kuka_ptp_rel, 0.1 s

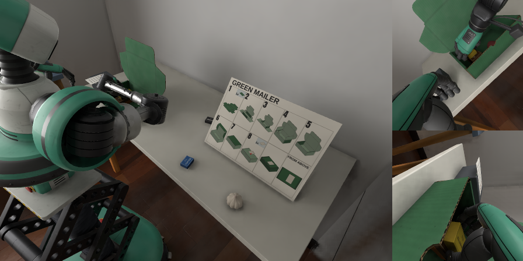R joints 75 -4 -89 80 22 -57 8, 515 225 850, 62 -15 -77, 24 97 0, 46, tips 14 16 124, 21 77 125, 4 76 125, -13 71 122, -27 73 109. L joints 63 130 -72 133 125 -31 -37, 330 403 940, 7 -3 -100, -91 42 -7, 62, tips 15 -8 124, 21 -85 126, 4 -85 125, -13 -86 121, -27 -87 110. Torso joints 227. Base. Camera -147 -614 1477, 65 37 -66, 50 -86 1

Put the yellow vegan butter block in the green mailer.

R: PTP_REL {A1 1.20, A2 0.21, A3 1.11, A4 1.30, A5 1.43, A6 -1.50, A7 -0.80}
R: GRIP(47.1)
R: SET_ring({ring_x 0.0, ring_y 1.4, ring_z 0.0})
R: SET_little({little_x 0.0, little_y 1.4, little_z 0.0})
L: PTP_REL {A1 0.03, A2 0.06, A3 -0.03, A4 0.06, A5 0.01, A6 0.01, A7 -0.02}
